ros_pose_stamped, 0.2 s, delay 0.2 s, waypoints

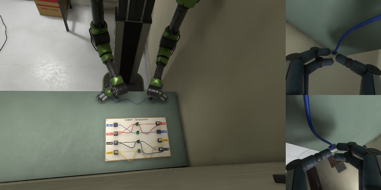R 354 -236 46, 13 -71 -70, 88 -24 40, 6, tips 0 -13 130, 12 14 131, -12 7 130. L 354 251 47, 7 71 -70, -86 -32 -41, 6, tips 0 13 129, 12 -14 131, -12 -6 130. Base. Camera 844 -161 1162, -40 20 -89, 8 98 18
right_pose: {position: {x: 0.3539, y: -0.2357, z: 0.0465}, orientation: {x: 0.772, y: 0.502, z: -0.151, w: 0.360}}
right_gripper: {position: 0.0064}
right_thumb: {thumb_x: 0.0000, thumb_y: -0.0128, thumb_z: 0.1295}
right_index: {index_x: 0.0115, index_y: 0.0144, index_z: 0.1313}
right_middle: {middle_x: -0.0115, middle_y: 0.0072, middle_z: 0.1296}
left_pose: {position: {x: 0.3541, y: 0.2513, z: 0.0470}, orientation: {x: -0.795, y: 0.467, z: 0.163, w: 0.351}}
left_gripper: {position: 0.0060}
left_thumb: {thumb_x: 0.0000, thumb_y: 0.0129, thumb_z: 0.1290}
left_index: {index_x: 0.0115, index_y: -0.0142, index_z: 0.1306}
left_middle: {middle_x: -0.0115, middle_y: -0.0062, middle_z: 0.1297}
base: {forward: 0.0000, left: 0.0000, turn_left: 0.000}

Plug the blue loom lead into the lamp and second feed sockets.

right_pose: {position: {x: 0.3538, y: -0.2368, z: 0.0496}, orientation: {x: 0.772, y: 0.501, z: -0.146, w: 0.363}}
right_gripper: {position: 0.0029}
right_thumb: {thumb_x: 0.0000, thumb_y: -0.0110, thumb_z: 0.1286}
right_index: {index_x: 0.0115, index_y: 0.0108, index_z: 0.1297}
right_middle: {middle_x: -0.0115, middle_y: 0.0069, middle_z: 0.1304}
left_pose: {position: {x: 0.3546, y: 0.2506, z: 0.0495}, orientation: {x: -0.794, y: 0.466, z: 0.159, w: 0.356}}
left_gripper: {position: 0.0021}
left_thumb: {thumb_x: 0.0000, thumb_y: 0.0116, thumb_z: 0.1285}
left_index: {index_x: 0.0115, index_y: -0.0106, index_z: 0.1286}
left_middle: {middle_x: -0.0115, middle_y: -0.0070, middle_z: 0.1305}
base: {forward: 0.0000, left: -0.0005, turn_left: 0.000}
